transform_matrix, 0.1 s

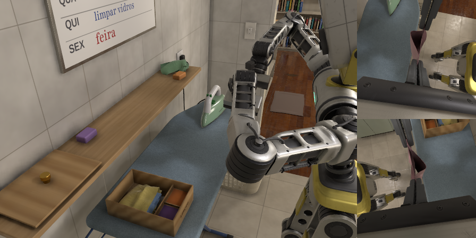R 327 -62 1146, 12 49 -87, 99 -7 10, 2. L 334 40 1149, 6 -52 -85, -99 6 -11, 2. Base. Camera 236 941 1653, 30 -81 -50, -94 -33 -2
right matrix: 0.009 0.993 0.121 0.327 0.872 -0.067 0.486 -0.062 0.490 0.101 -0.866 1.146; gripper: 0.002
left matrix: -0.103 -0.993 0.062 0.334 -0.851 0.055 -0.523 0.040 0.515 -0.106 -0.850 1.149; gripper: 0.002
base: 0.000 0.000 0.000

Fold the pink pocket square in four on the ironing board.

right matrix: 0.007 0.992 0.125 0.328 0.875 -0.066 0.479 -0.063 0.483 0.106 -0.869 1.139; gripper: 0.003
left matrix: -0.103 -0.993 0.062 0.333 -0.851 0.056 -0.521 0.041 0.514 -0.106 -0.851 1.142; gripper: 0.003
